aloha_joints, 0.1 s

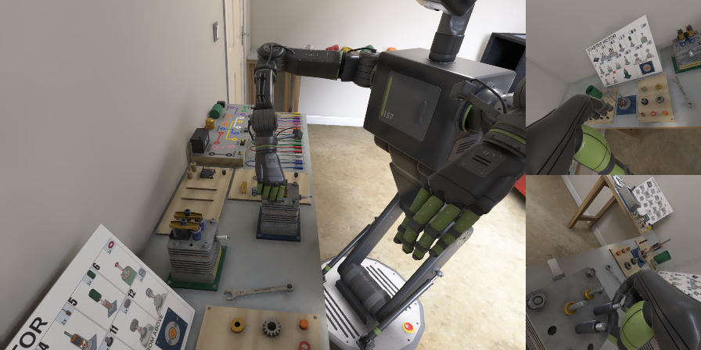R joints 94 39 -112 103 96 -31 -28, 470 -54 114, 18 1 -98, 11 99 3, 1, tips 17 35 105, 18 59 108, 6 44 74, -10 41 65, -22 39 59. L joints 54 71 -16 123 76 -102 37, 405 345 339, 0 0 -100, -100 0 0, 96, tips 15 12 123, 21 -106 124, 4 -106 125, -13 -107 122, -28 -104 102. Torso joints 445. Base. Camera 780 530 652, -36 -74 -56, -90 43 2
[0.945, 1.239, -0.274, 2.153, 1.326, -1.776, 0.652, 1.00, 0.015, 0.012, 0.123, 0.021, -0.106, 0.124, 0.004, -0.106, 0.125, -0.013, -0.107, 0.122, -0.028, -0.104, 0.102, 1.638, 0.673, -1.949, 1.803, 1.683, -0.543, -0.483, 0.01, 0.017, 0.035, 0.105, 0.018, 0.059, 0.108, 0.006, 0.044, 0.074, -0.010, 0.041, 0.065, -0.022, 0.039, 0.059, 0.445, 0.000, 0.000, 0.000]

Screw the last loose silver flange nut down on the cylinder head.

[0.947, 1.237, -0.275, 2.153, 1.325, -1.778, 0.653, 1.00, 0.015, 0.012, 0.123, 0.021, -0.106, 0.124, 0.004, -0.106, 0.125, -0.013, -0.107, 0.122, -0.028, -0.104, 0.102, 1.688, 0.666, -2.017, 1.869, 1.403, -0.500, -0.062, 0.00, 0.021, 0.060, 0.089, 0.024, 0.034, 0.088, 0.006, 0.044, 0.071, -0.010, 0.041, 0.063, -0.020, 0.039, 0.057, 0.445, 0.000, 0.000, 0.000]
